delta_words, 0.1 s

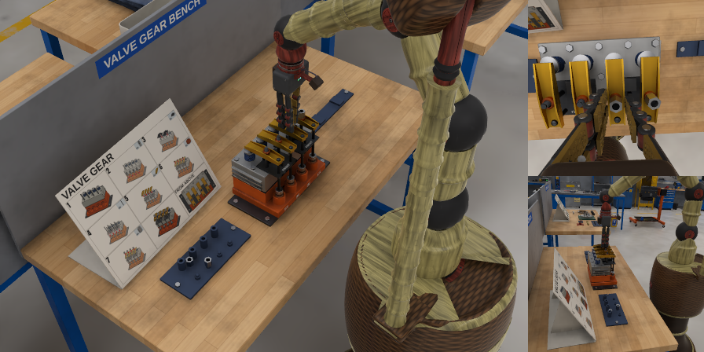R 44 1220 1375, 0 100 0, 60 0 80, 24. Base. Camera 1451, -2 72 69, 100 2 0

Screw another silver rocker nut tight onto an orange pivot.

R up 1 ccw 32 tipright 1 B500500500
